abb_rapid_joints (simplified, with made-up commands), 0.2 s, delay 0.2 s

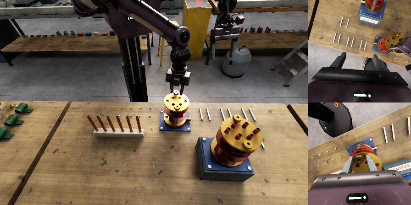R joints 109 -6 -129 88 -49 20 -128, 447 49 195, 0 0 -100, 73 69 0, 39. L joints 122 73 -115 123 -69 -1 -60, 478 271 348, 37 -13 -92, -34 -94 0, 82. Torso joints 921. Base. Camera 898 -288 736, -61 28 -75, 46 89 -4
T_ROB_R: MoveAbsJ [108.6,-6.0,-129.1,88.2,-49.2,19.7,-128.3], v10, fine, tool0;
T_ROB_R: g_MoveTo 39.4;
T_ROB_L: MoveAbsJ [121.8,72.7,-115.1,123.2,-69.5,-1.3,-59.9], v10, fine, tool0;
T_ROB_L: g_MoveTo 82.4;
Set_torso [920.7];
Set_base [0.0,0.0,0.0];

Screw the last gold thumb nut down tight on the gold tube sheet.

T_ROB_R: MoveAbsJ [111.5,-8.1,-132.6,89.1,-44.5,21.9,-149.5], v80, fine, tool0;
T_ROB_R: g_MoveTo 0.3;
T_ROB_L: MoveAbsJ [121.8,72.6,-115.1,123.2,-69.4,-1.3,-59.8], v10, fine, tool0;
